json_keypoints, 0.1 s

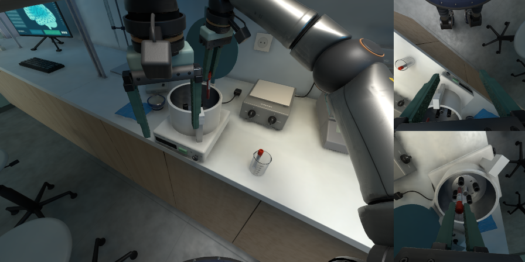R 589 -185 278, 19 6 -98, -31 95 0, 15. L 346 -32 307, 0 0 -100, 0 100 0, 80. Camera 119 -20 514, 69 -18 -70, -26 -97 0
{"right": {"points": [566.0, -191.9, 395.4, 594.6, -201.6, 277.9, 583.7, -168.2, 277.7]}, "left": {"points": [346.2, -31.7, 426.6, 346.2, 18.3, 306.6, 346.3, -81.7, 306.6]}}

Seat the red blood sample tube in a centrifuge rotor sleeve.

{"right": {"points": [574.9, -186.8, 368.1, 603.8, -194.3, 250.8, 593.9, -164.1, 250.8]}, "left": {"points": [346.2, -32.1, 426.7, 346.2, 17.9, 306.7, 346.2, -82.1, 306.7]}}
